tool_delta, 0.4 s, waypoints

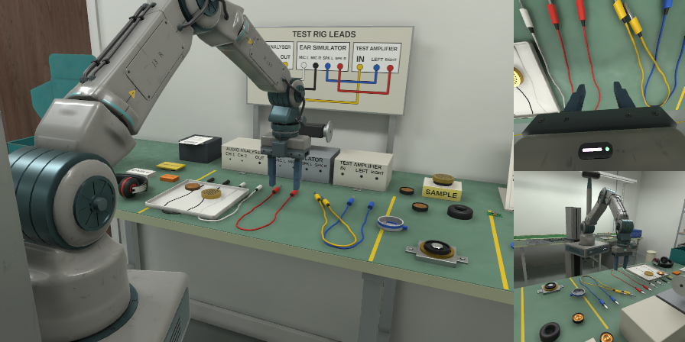R 71 347 992, 1 100 -1, 91 -1 -42, 53. Camera 430, 0 30 95, 100 -1 0

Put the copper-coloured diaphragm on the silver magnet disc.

R524350499501501499500
